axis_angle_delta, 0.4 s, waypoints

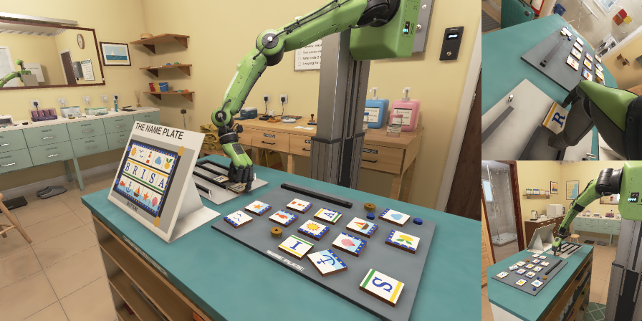R -34 -623 27, -12 -13 -98, 98 15 -14, 42, tips 15 7 125, 15 86 126, 6 43 74, -10 40 66. Base. Camera 625 -1031 367, -80 51 -32, 55 84 -3

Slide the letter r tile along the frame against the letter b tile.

position: -1.5 -0.2 0.2; rotation: -0.27 0.96 -0.05 2.4; gripper: 4.2; thumb: 0.0 0.1 0.0; index: 0.0 0.0 0.0; middle: 0.0 0.1 -0.1; ring: 0.0 0.1 -0.1
base: 0.0 0.0 0.0
